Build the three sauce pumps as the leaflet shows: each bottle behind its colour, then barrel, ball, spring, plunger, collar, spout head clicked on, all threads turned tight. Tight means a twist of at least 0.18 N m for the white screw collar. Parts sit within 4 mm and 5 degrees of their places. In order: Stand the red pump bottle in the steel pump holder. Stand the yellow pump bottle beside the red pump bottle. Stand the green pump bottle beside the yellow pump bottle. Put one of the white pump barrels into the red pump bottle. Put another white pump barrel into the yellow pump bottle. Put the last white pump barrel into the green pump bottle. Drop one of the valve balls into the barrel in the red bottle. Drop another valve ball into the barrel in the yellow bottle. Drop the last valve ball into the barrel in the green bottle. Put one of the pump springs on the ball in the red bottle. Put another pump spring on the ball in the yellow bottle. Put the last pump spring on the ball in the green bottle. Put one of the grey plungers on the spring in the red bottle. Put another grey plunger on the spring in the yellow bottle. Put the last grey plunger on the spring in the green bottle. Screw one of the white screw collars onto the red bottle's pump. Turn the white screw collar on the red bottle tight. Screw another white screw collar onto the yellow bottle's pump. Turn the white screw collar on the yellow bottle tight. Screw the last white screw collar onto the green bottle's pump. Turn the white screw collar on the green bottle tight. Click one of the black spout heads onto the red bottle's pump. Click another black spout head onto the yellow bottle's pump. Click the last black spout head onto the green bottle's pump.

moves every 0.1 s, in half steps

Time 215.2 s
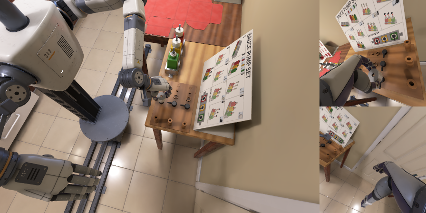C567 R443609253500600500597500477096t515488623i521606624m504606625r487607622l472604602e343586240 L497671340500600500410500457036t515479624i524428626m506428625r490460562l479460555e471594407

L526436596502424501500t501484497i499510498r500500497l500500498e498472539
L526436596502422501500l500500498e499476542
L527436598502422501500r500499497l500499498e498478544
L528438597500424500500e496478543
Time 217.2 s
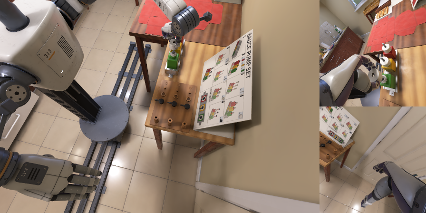C567 R443609253500600500597500477096t515488623i521606624m504606625r487607622l472604602e343586240 L513645394500600500537501407036t516479624i524429626m506428625r490457556l478458551e468580428

hold
hold
L501510498502500497500
L499520497504500493500
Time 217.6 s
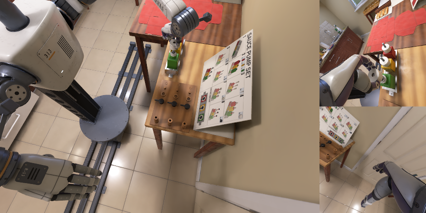C567 R443609253500600500597500477096t515488623i521606624m504606625r487607622l472604602e343586240 L513646394501600501537501407036t516479624i524429625m506428625r490457556l478458551e468581428

L499532497
L499540497502500497500
L500540500
L500534500t500484497i499510498
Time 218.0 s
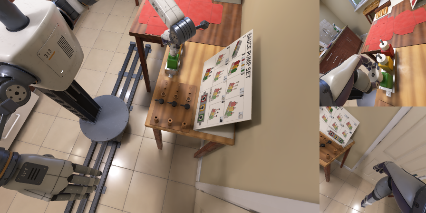C567 R443609253500600500597500477096t515488623i521606624m504606625r487607622l472604602e343586240 L513653394503600503537501407036t516479624i524429625m506428625r490457556l478458551e469583427

L499532502
L500530500
L500524500e502506497
L500518500
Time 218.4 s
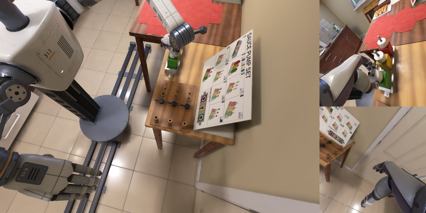C567 R443609253500600500597500477096t515488623i521606624m504606625r487607622l472604602e343586240 L513659394503600503537501407036t515479624i524429625m506428625r490457556l478458551e470586427

hold
hold
L500502500
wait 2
L500502500500548500500
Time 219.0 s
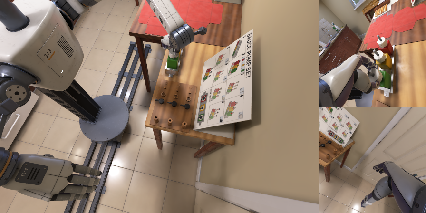C567 R443609253500600500597500477096t515488623i521606624m504606625r487607622l472604602e343586240 L513659394503600503537501407036t515479624i524429625m506428625r490457556l478458551e470586427

L502502501500596500500e482466539
L499502502500624500500
L499502502500626500500e479482584
L500502500500624500500e484514609
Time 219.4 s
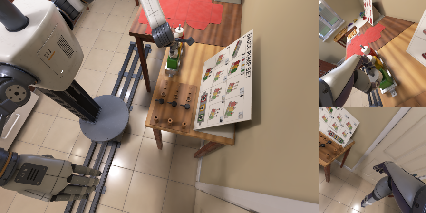C567 R443609253500600500597500477096t515488623i521606624m504606625r487607622l472604602e343587240 L513660394504600500463501407036t516479624i524429625m506428625r490457556l478458551e467580438

L502502501500624500500
L502502501500626500500
L502502501498624499500
L500502500498620499500e456554619
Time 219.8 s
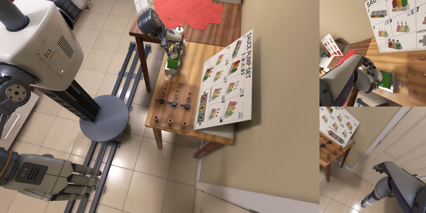C567 R443609253500600500597500477096t515488623i521606624m504606625r487607622l472604602e343587240 L513660394502600497405501468036t516479624i524429625m506428625r490457556l478458551e461585462

L502502501498616499500
L502502504498604499500
L501502503498592499500
L502502501498582499500
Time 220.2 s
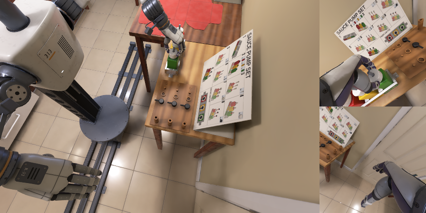C567 R443609253500600500597500477096t515488623i521606624m504606625r487607622l472604602e343587240 L513660394499600496408501540036t516479624i524429625m506428625r490457556l478458551e454595478

L503502499500580500500
L503502499499576502500
L502502501499576502500e509558508
L502502501498580499500e519580500
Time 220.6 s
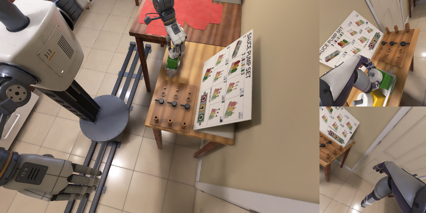C567 R443609253500600500597500477096t515488623i521606624m504606625r487607622l472604602e343587240 L513660393497600497443500582036t516479624i524429625m506428625r490457556l478458551e453602481

L501502503498588499500
L502502501500596500500
L500504500500610500500
L501504498500620500500
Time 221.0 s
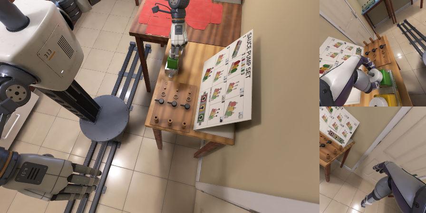C567 R443609253500600500597500477096t515488623i521606624m504606625r487607622l472604602e343586240 L513660394496600499495501600036t516479624i524429625m506428625r490457556l478458551e461613474

L501504498500626500500
L500504500502626501500e561506380
L500504500503624499500
L498504499503624499500e539488380
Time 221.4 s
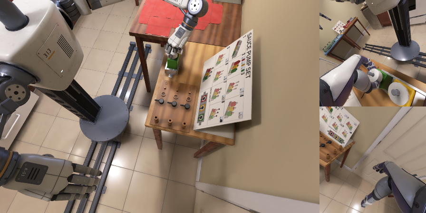C567 R443609253500600500597500477096t515488623i521606624m504606625r487607622l472604602e343586240 L513660394497600501580502560036t516479624i524429625m506428625r489457556l478458551e472615452

L498502499503614499500e523468398
L500502500503600499500e512436412
L501502503503584499500e503428428
L501500503504552498500
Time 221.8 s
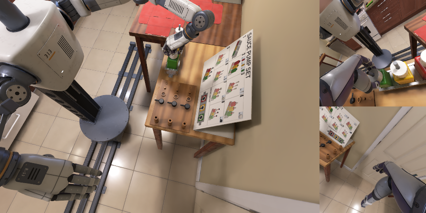C567 R443609253500600500597500477096t515488623i521606624m504606625r487607622l472604602e343586240 L512660393499600502600502493036t516480624i524429625m506429625r490457556l478458551e475605435

hold
L501502503503504499500
hold
hold
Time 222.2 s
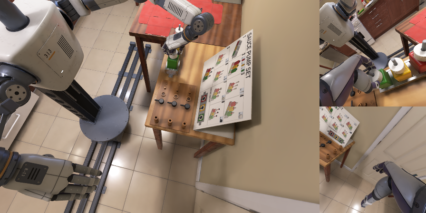C567 R443609253500600500597500477096t515488623i521606624m504606625r487607622l472604602e343586240 L513660394499600503599501484036t516480624i524429625m506429625r490457556l478458551e475604433

Lt500488498i500506499m500504499
L502500501t500497500i500502500m500501500
L502500501t500501500i500499500m500499500
L502500501500492500500t500503500i499497500m500497500
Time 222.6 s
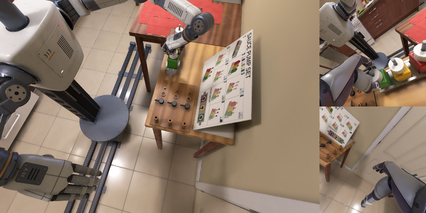C567 R443609253500600500597500477096t515488623i521606624m504606625r487607622l472604602e343586240 L513660394499600504599501484038t516481625i524428626m506428625r489457556l478458551e475604433

L500500500500452500500t500505500i500494500m500495500e495498526
L500500500500408500500t500506500i500492500m500493500r500501502l500501501
L501500503500382500500t500504500i500494500r500502506l501502505e483496589
L502500504500376500500t500501500i500498500m500497500r500502504l500502504
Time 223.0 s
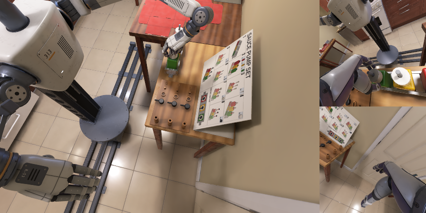C567 R443609253500600500597500477096t515488623i521606624m504606625r487607622l472604602e343586240 L513660393498600504593501536050t516486625i524421626m506421625r490458558l478459552e474604443

L501498503498374499500r500502506l501501506e459502626
L500496500498372499500r500501505
L500496500498372499500l501500504e441490617
L502496501497376498500
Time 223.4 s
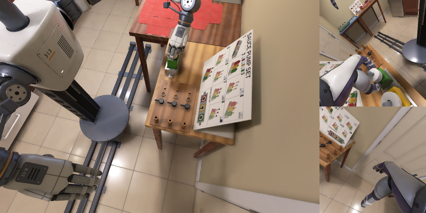C567 R443609253500600500597500477096t515488623i521606624m504606625r487607622l472604602e343587240 L513660394496600502542500591050t516486624i524421626m506420625r490460564l479461558e465603466

L499498502497388498500r500500502e438462577
L498496499497398498500
L498496499498410499500
L498498499498424499500e468440508
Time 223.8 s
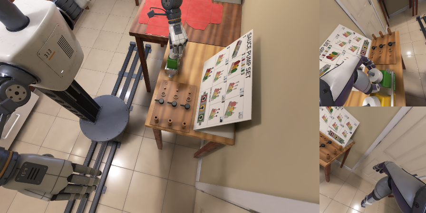C567 R443609253500600500597500477096t515488623i521606624m504606625r487607622l472604602e343587240 L513660394497600498461500592050t516486624i524421626m506420625r490460566l479461559e454594477

L500500500498434499500
L500500500498438499500
L500498500500440500500e490444475
L498498499500438500500e498472482
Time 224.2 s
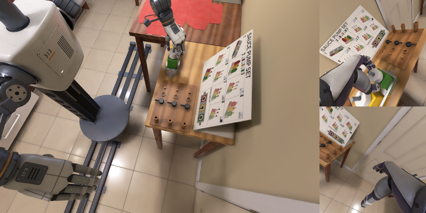C567 R443609253500600500597500477096t515488623i521606624m504606625r487607622l472604602e343586240 L513660394498600497425501566050t516486624i524421626m506420625r490460566l479461559e451581474

L500500500500438500500e507502493
L501500498500438500500e515520495
L503500499500430500500e526534493
L500502500500406500500e544548476
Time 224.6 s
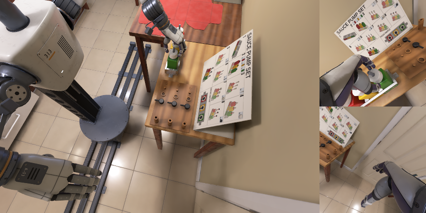C567 R443609253500600500597500477096t515488623i521606624m504606625r487607622l472604602e343586240 L513660394500600496404501526050t516486624i524421626m506420625r490460566l479461559e453584472

L500500500500386500500
L501500498500378500500
L500500496500374500500
L499502497502374501500
